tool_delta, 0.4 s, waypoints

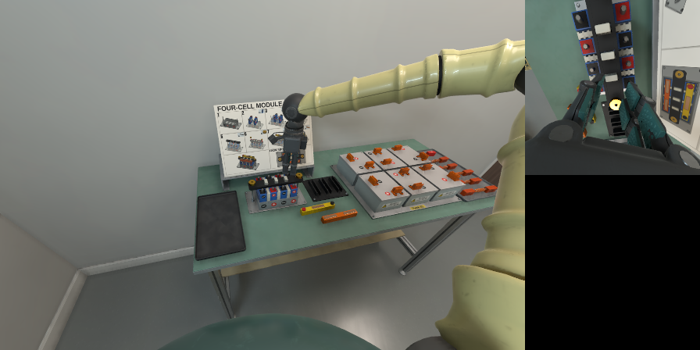R 106 460 586, 1 100 0, 23 -1 97, 36. Base. Camera 628, 0 65 76, 100 0 0

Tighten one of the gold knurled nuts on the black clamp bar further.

R470516503499501407500
